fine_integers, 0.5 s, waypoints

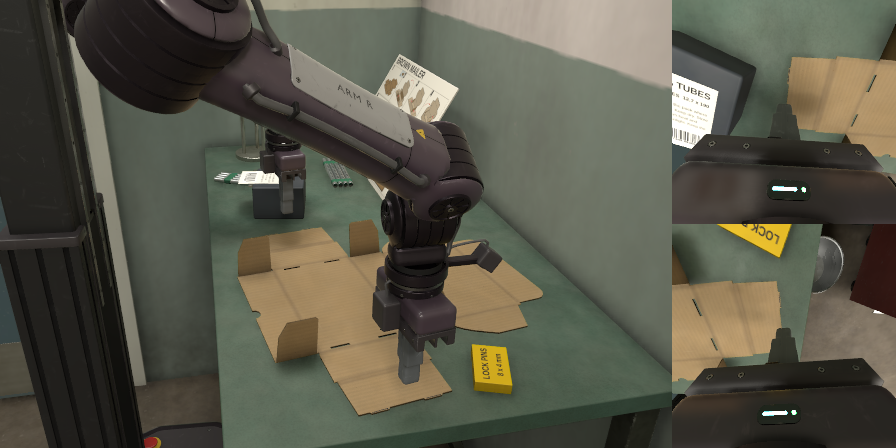R 367 -312 56, 0 0 -100, 23 -97 0, 0. L 246 196 55, 0 0 -100, 23 -97 0, 0. Base. Camera 203 -883 532, 12 90 -43, 99 -13 1
36658,-31199,5589,-31182,-3626,-55,0,24646,19569,5544,-31204,-3632,-20,0,0,0,0

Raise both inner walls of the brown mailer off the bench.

36944,-32466,3350,-31236,-3632,49,50,24209,20909,3366,-31205,-3640,1,0,-6,4,1
